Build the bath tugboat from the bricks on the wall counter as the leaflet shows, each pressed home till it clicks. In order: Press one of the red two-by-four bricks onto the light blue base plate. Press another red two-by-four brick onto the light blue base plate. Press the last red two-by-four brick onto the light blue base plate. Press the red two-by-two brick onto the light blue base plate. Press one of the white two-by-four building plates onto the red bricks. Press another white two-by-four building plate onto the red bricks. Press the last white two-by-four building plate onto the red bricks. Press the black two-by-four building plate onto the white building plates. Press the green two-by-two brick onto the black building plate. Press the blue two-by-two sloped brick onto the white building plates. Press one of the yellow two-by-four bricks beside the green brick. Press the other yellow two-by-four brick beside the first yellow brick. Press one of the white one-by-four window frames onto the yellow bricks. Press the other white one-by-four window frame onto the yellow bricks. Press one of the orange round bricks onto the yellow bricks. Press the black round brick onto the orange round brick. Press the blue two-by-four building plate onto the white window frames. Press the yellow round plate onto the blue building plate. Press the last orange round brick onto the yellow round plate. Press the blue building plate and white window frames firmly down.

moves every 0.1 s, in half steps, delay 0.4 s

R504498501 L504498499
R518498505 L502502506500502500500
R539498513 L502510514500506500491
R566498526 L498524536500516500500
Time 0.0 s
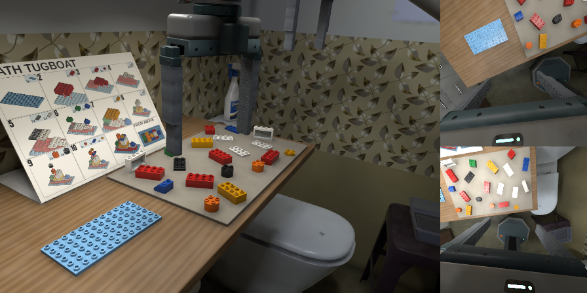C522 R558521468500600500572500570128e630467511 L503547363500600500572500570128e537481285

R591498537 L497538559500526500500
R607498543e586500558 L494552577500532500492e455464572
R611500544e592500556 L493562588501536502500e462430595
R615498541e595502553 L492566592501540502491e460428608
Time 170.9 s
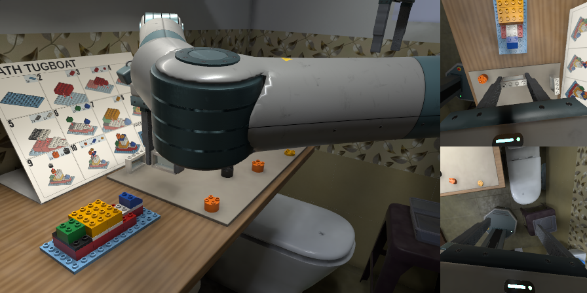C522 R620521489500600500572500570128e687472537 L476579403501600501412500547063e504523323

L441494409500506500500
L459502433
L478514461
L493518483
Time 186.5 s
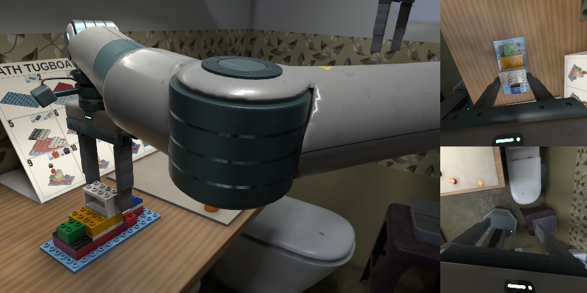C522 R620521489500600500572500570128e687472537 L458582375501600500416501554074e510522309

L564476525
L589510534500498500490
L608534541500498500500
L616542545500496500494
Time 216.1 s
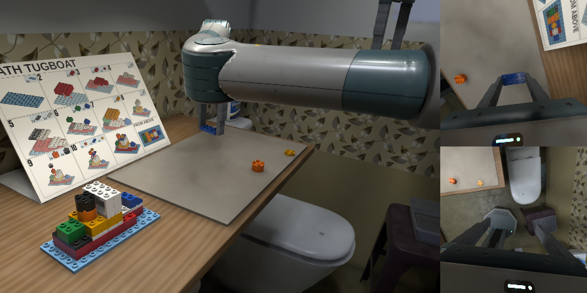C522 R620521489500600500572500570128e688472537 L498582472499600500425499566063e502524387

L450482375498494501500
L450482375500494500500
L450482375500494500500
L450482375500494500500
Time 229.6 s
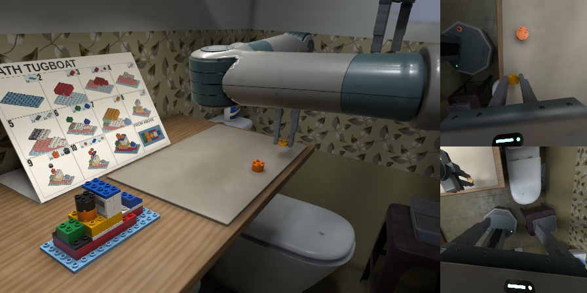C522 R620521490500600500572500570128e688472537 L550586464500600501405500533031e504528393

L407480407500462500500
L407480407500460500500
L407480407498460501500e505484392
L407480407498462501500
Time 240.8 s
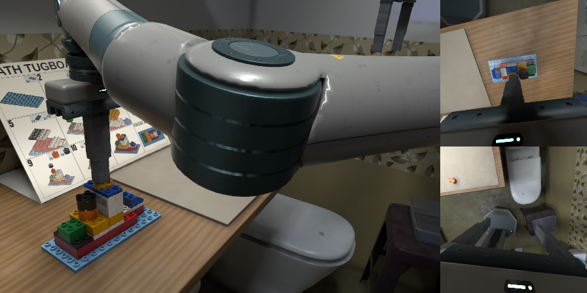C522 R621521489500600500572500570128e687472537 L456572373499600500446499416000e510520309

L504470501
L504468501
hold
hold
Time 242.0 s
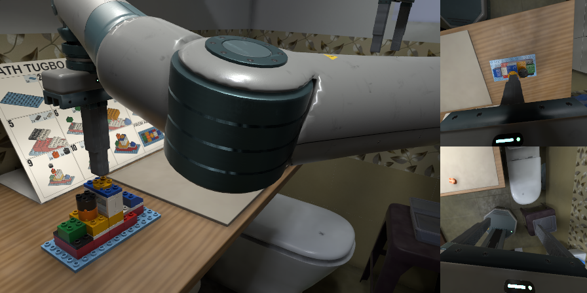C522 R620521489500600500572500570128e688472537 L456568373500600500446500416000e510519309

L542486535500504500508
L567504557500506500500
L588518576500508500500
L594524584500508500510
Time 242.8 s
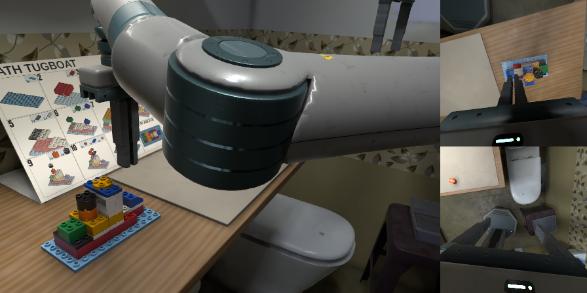C522 R620521489500600500572500570128e688472537 L468568383500600500443500418011e509519311

L599526587501508498500e477508561
L599526585501510498505
L599526587502510499500
L599526587500510500505
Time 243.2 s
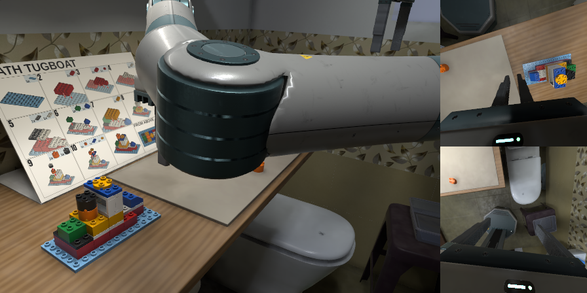C522 R620521489500600500572500570128e687472537 L484573399499600499439499421027e506521317

L597526588500508500500
L597524588499508498505
L597524586501508498500e486512605
L596526584502508499504
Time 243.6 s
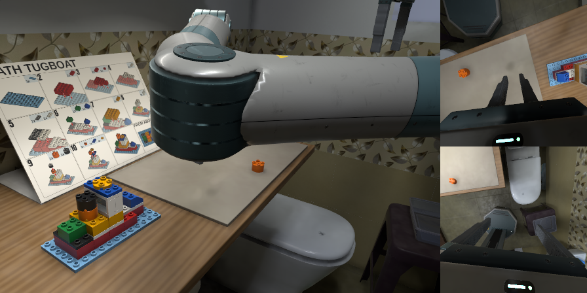C522 R620521489500600500572500570128e687472537 L501578414499600500435500424037e502522328

L588522578502508499500
L576518567502508499500
L556514548
L536510529
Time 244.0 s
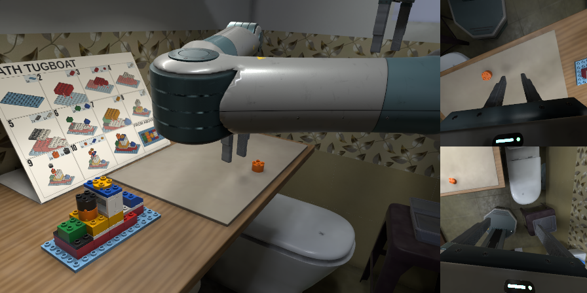C522 R620521489500600500572500570128e687472537 L518582429500600499431499427046e499525345

L521504515
L513502509500502500503
L511500507
L508500506
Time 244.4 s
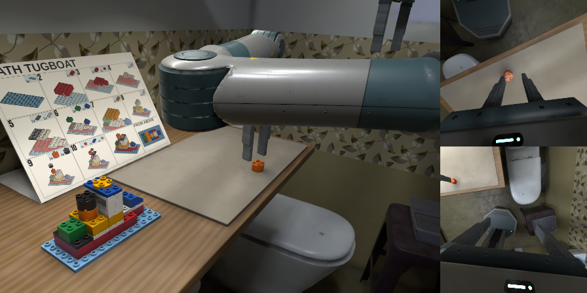C522 R620521489500600500572500570128e688472537 L530586441500600500428500430046e498527361

L506500505
hold
hold
hold
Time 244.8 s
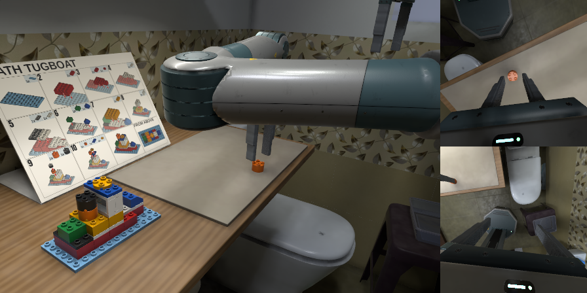C522 R620521489500600500572500570128e688472537 L532587442500600500428500431049e498528365

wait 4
L501498498
hold
L501498496
hold
hold
hold
L502518499
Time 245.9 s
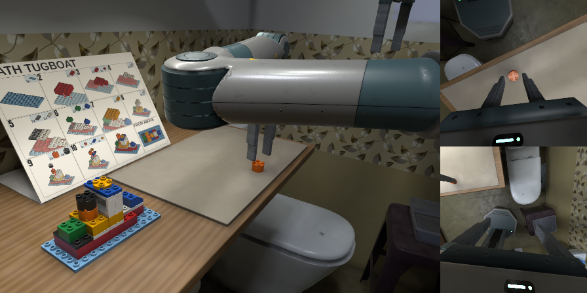C522 R620521489500600500572500570128e688472537 L532587443500600500428500431049e498528366

L502538499
L502548499
L502540499
L500524500
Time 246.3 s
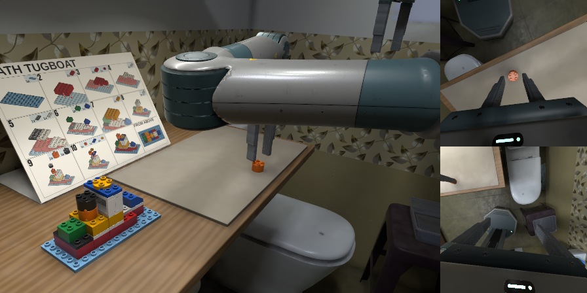C522 R620521489500600500572500570128e688472537 L532587443500600500428500431049e498528365

L502510499
hold
hold
hold
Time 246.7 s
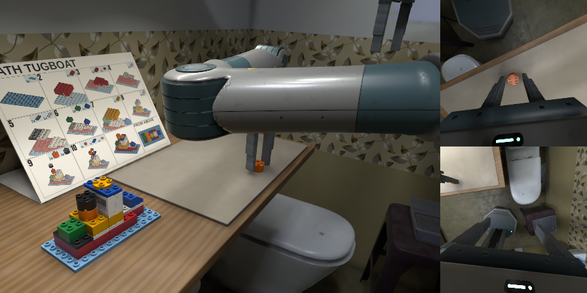C522 R620521489500600500572500570128e688472537 L532594443500600500428500431049e499532365

L502498499500498500460
L502498499500498500460
L502498499500500500460
L501498498500500500490
L499486498500500500490
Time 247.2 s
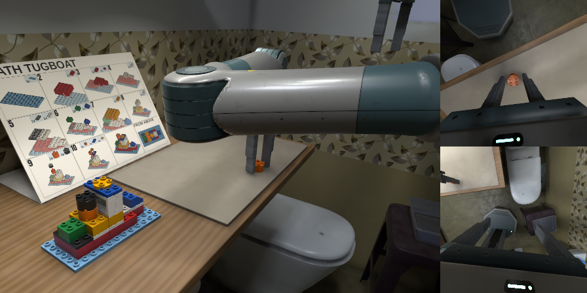C522 R620521489500600500572500570128e688472537 L532595443500600500428500431049e499533365

L499462498500500500490
L488444487500506500500
L469440466500516500500
L445450443500528500500
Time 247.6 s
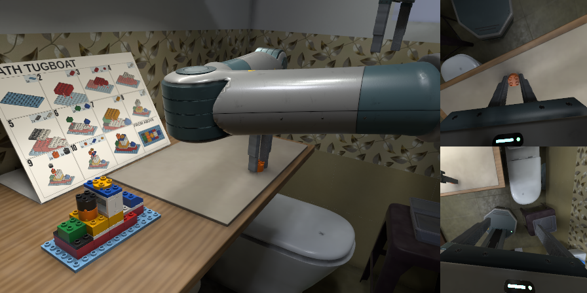C522 R620521489500600500572500570128e688472537 L532595443500600500428500431030e499533365

L425460424500536500500
L414468415500542500500
L408472411500544500500e510480395
L408472411500544500500
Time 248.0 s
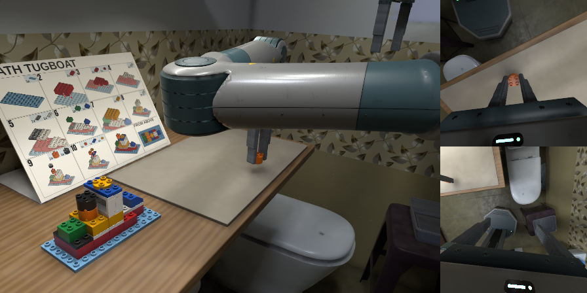C522 R620521490500600500572500570128e688472537 L530588441500600500426500433030e498529363

L408470411498544501500
L410470410499544502500
L410470410499546502500
L410472410501546502500
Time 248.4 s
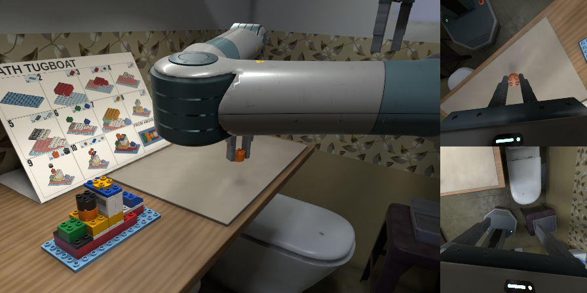C522 R620521489500600500572500570128e688472537 L516582427500600500412500453030e499526344

L408470411500544500500
L408470411500544500500
L408470411499544502500
L410472410499546502500
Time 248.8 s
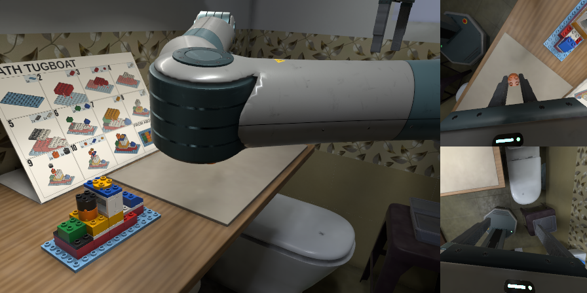C522 R620521489500600500572500570128e688472537 L500577412500600500402500478030e502523328

L410470410499546502500
L410470410499544502500e515488473
L410470410499544502500e512488478
L412472416499544502500e507490488
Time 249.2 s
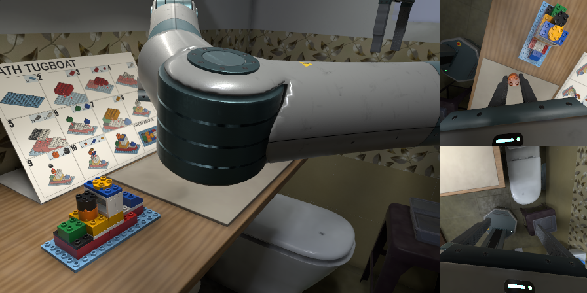C522 R620521489500600500572500570128e688472537 L483572396501600501400501505030e507522316

L417474418499542502500e503494495
L432482433499534502500e500496500
L452500452499524502500e500500500
L473516473499516502500e500504500
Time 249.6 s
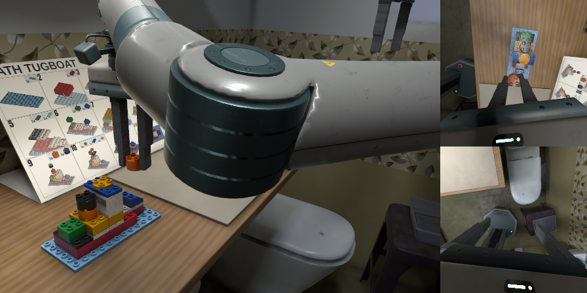C522 R620521489500600500572500570128e688472537 L467567380501600500405500531030e510520309

L488526487e500504500
L497522497
hold
hold
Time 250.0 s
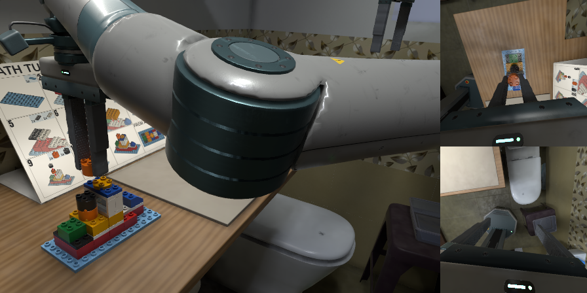C522 R620521489500600500572500570128e688472537 L454565368500600501414500551030e511519308

L504498501
hold
hold
hold
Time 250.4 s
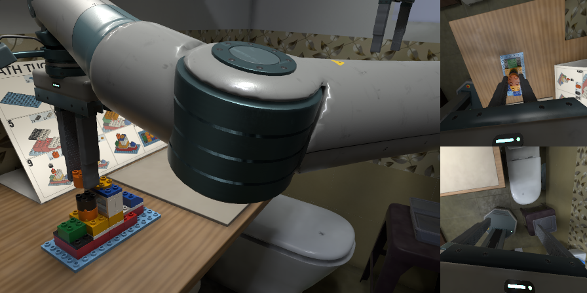C522 R620521489500600500572500570128e688472537 L452569366500600500416500554030e511520307

hold
hold
hold
L504496501
hold
hold
L502496501
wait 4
